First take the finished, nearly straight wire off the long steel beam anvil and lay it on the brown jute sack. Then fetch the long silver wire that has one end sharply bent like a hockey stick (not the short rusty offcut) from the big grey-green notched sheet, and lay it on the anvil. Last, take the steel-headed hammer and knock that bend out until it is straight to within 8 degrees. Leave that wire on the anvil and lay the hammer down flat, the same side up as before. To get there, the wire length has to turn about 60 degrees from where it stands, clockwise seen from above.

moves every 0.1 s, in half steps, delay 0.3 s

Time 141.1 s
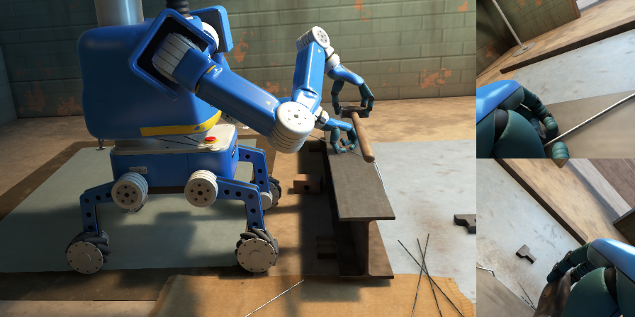C520 R574597609498600498599502489057t514512624i524578625m499590626e525587544 L583647659524595481411513455007t517469606i518439608m506457574e488614714

hold
Lt500501501
hold
hold
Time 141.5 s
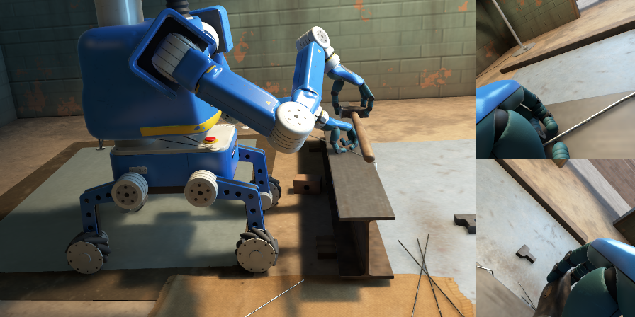C520 R574597609498600498599502489057t514512624i524578625m499590626e525587544 L583647659524595481411513455007t517469606i518439608m506457574e488614714

hold
hold
hold
hold
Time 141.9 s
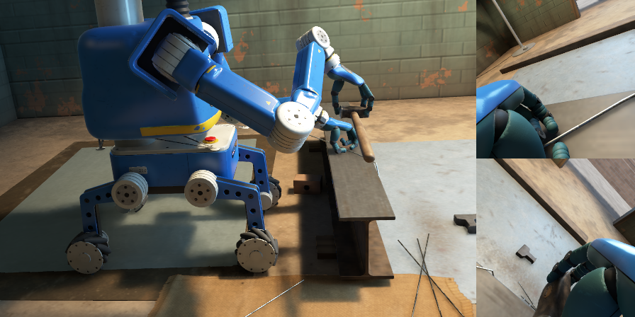C520 R574597609498600498599502489057t514512624i524578625m499590626e525587544 L583647659524595481411513455007t518470606i518439608m506457574e488614714

hold
Lt499500502
hold
hold
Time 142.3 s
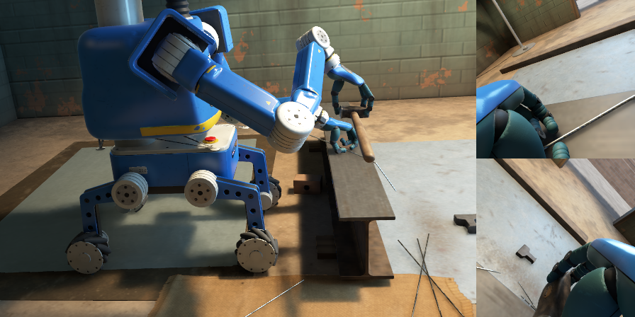C520 R574597609498600498599502489057t514512624i524578625m499590626e525587544 L583647659524595481411513455007t518470606i518439608m506457574e488614714

Lt500501501
hold
hold
hold
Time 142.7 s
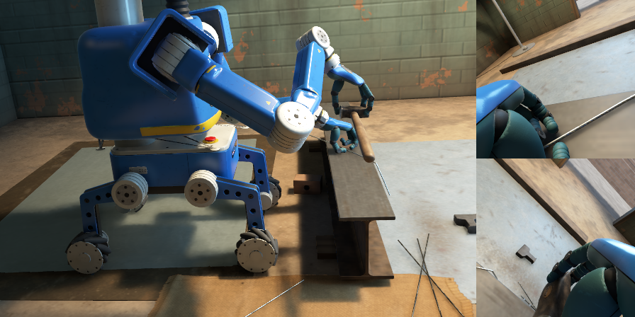C520 R574597609498600498599502489057t514512624i524578625m499590626e525587544 L583646659524595481411513455006t517469607i518439608m506457574e488614714

Lt500501500
hold
hold
hold
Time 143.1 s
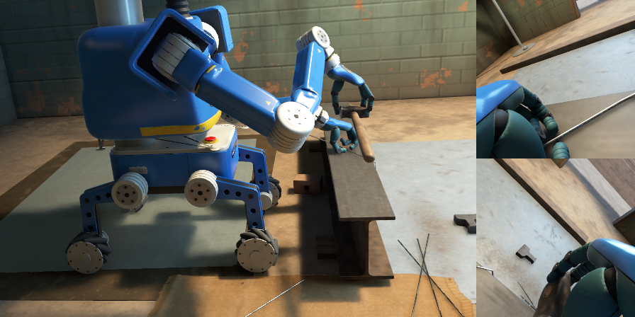C520 R574597609498600498599502489057t514512624i524578625m499590626e525587544 L583646659524595481411513455006t518469607i518439608m506457574e488614714

hold
Lt499501501
hold
hold
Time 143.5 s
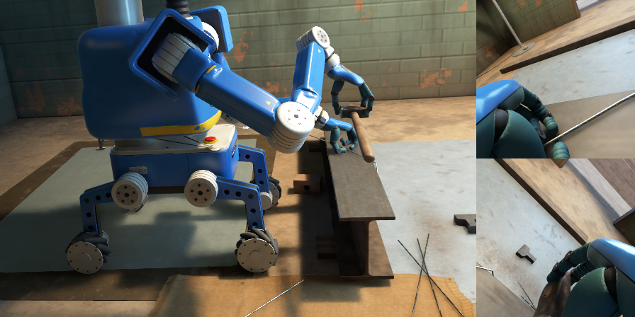C520 R574597609498600498599502489057t514512624i524578625m499590626e525587544 L583647659524595481411513455007t518469606i518439608m506457574e488614714

hold
hold
R498512490
R496532480
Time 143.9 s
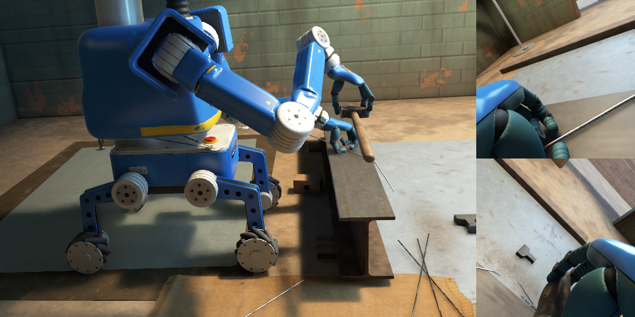C520 R574597609498600498599502489057t514512624i524578625m499590626e525587544 L583647659524595481411513455007t518470606i518439608m506457574e488614714

R491560463496500501500
R488580449494500501500
R487594441494500499500
R486600437494500499500e435532437
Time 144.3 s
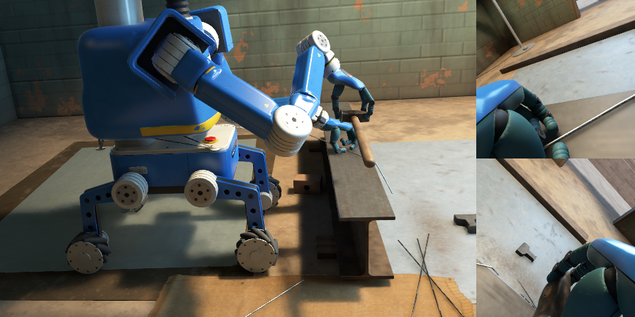C520 R574601606498600498599502489057t514512624i524578625m499590626e523588542 L583647659524595481411513455007t518470606i518439608m506457574e488614714

R487598439494500501500e436526441
R487592443494500501500e442520450
R490582457e451518467
R493568475e464516480
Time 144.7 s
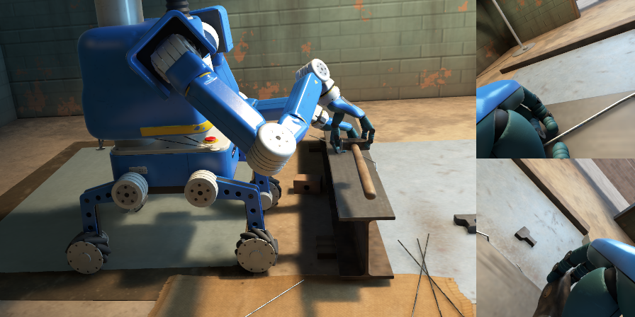C520 R572619595498600495599502489057t514512624i524578625m499590626e512595531 L583647659524595481411513455007t518470606i518439608m506457574e488614714

R498554490e477514494
R499544496e486512501
R500526500e492508501
Re498504502
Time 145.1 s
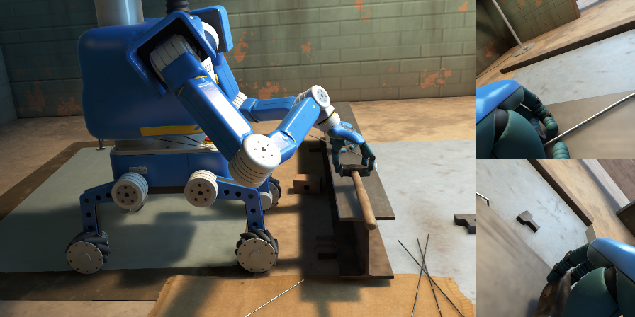C520 R570635587497600494599502489057t514512624i524578625m499590626e502599524 L583646659524595481411513455007t517470606i518439608m506457574e488614714

hold
hold
R498502502
R498508502
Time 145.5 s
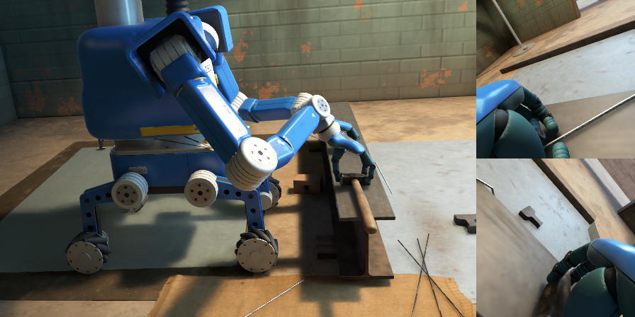C520 R570640587497600494599502489057t514512624i524578625m499590626e500601524 L583647659524595481411513455007t517470606i518439608m506457574e488614714

R498512500
R500512500
hold
Lt500501501
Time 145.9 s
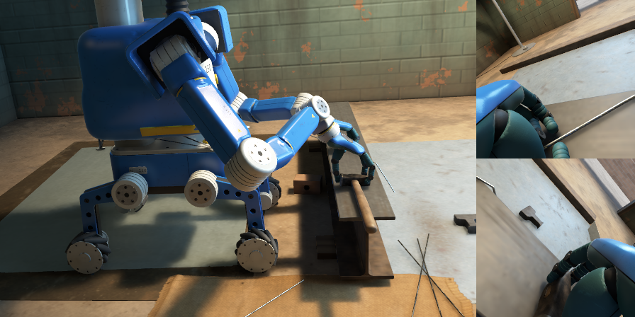C520 R570640587498600493599502489057t514512624i524578625m499590626e500601524 L583646659524595481411513455007t518470606i518439608m506457574e488614714

hold
hold
R498512500
R498516500
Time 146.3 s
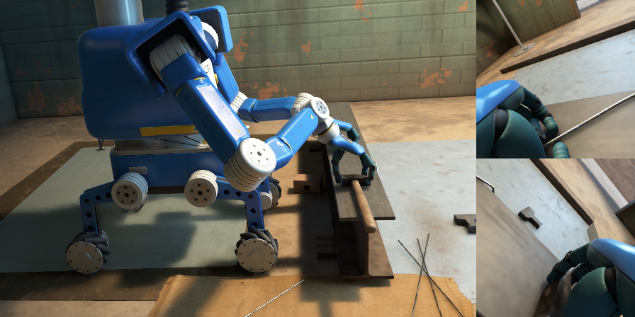C520 R570641587499600493599500489056t514512624i524578625m499590626e499602524 L583646659524595481412513455007t518470606i518439608m506457574e488614714

R498518498
R498516498
hold
Lt499501501
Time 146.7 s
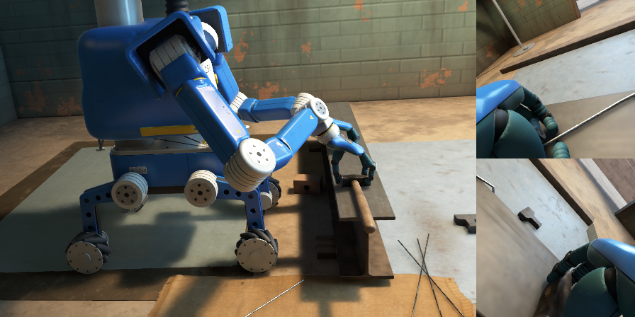C520 R570641587500600493599499489056t514512624i524577625m498589625e499602524 L583646659524595481412513455007t518470606i518439608m506457574e488614714

hold
hold
R502516498
R506514497
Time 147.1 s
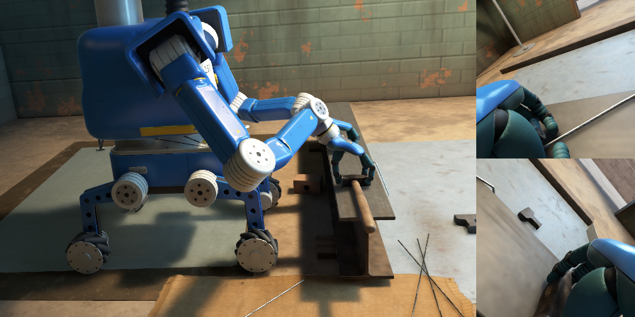C520 R570641587500600493599499489056t514512624i524577625m498589625e499602524 L583646659524595481412514455007t518470607i518439608m506457574e488614714

R507514497
R510516498
R510516498 Lt499501500
R509514496
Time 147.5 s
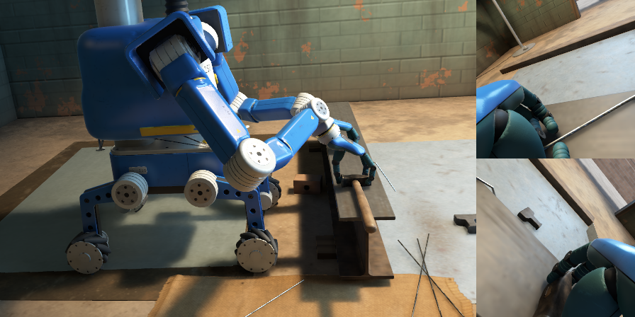C520 R571641587500600493599500489056t514512624i524577625m498589625e499602524 L583646659524595481412513455007t518469607i518439608m506457574e488614714

R506514497
hold
hold
hold
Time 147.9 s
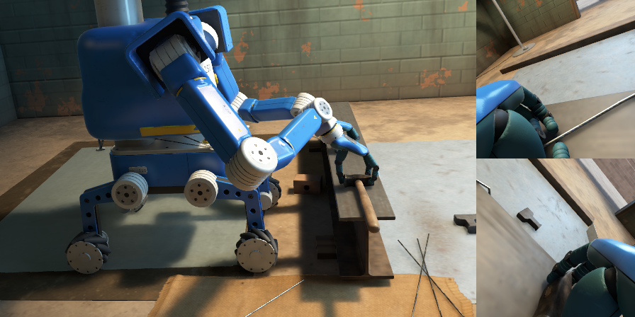C520 R573641587499600493599500489056t514512624i524577625m498589625e500601525 L583647659524595481412513455007t518470606i518439608m506457574e488614714

R498500498
R498482498
R500452498
R500420502e528472495
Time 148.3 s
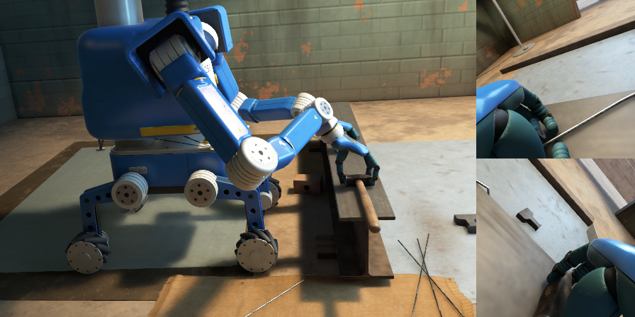C520 R573641587499600493599500488056t514512624i524577625m498589625e500601525 L583647659524595481412513455007t518470606i518439608m506457574e488614714

R501398508500500500500e536466497 Lt499500500
R500390512500500500500e542466504
R499390518502500500500e543470512
R499392525504500499500e546470518
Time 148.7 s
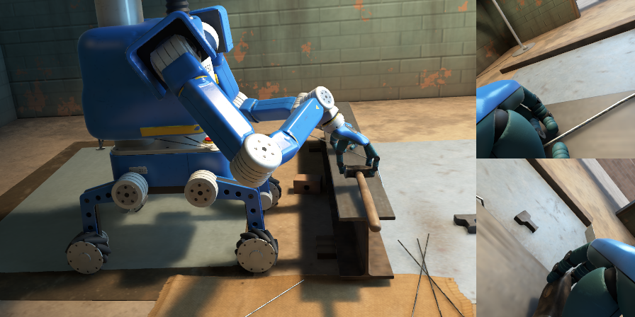C520 R573631587498600494599502489056t514512624i524578625m498590626e503599524 L583647659524595481411513455007t517470606i518439608m506457574e488614714

R497398527e547468522
R498408523502500500500e543470522
R499428518e534474518 Lt500500501
R499448514502500500500e523482514
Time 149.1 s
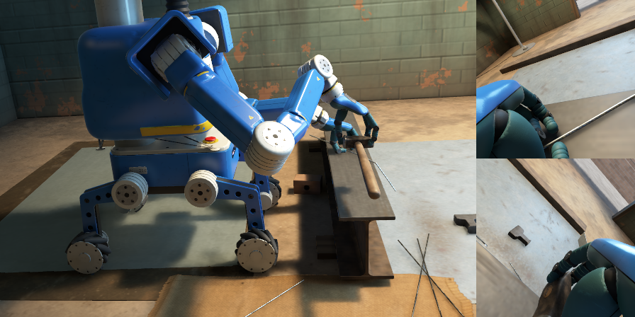C520 R573611591498600497599502489056t514513624i524578625m498590626e511593526 L583647659524595481411513455006t517469605i518439608m506457574e488614714

R498474509e511490506
hold
Lt500501500
R500498500
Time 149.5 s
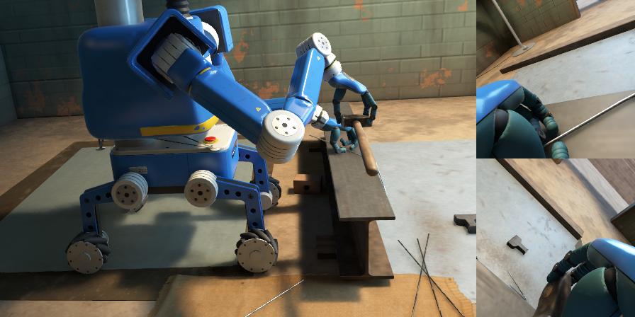C520 R573598594498600499599502489056t514513624i524578625m498590626e518588530 L583647659524595481411513455006t517469606i518439608m506457574e488614714

Lt500501501
hold
hold
hold
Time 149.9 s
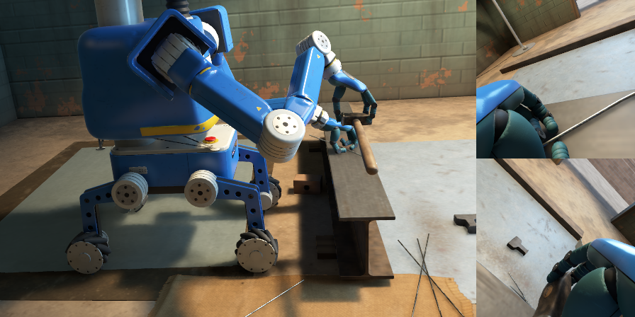C520 R573598594498600499599502489056t514513624i524578625m498590626e518588530 L583647659524595481411513455006t518469605i518439608m506457574e488614714

hold
hold
L500506500
Lt500501501
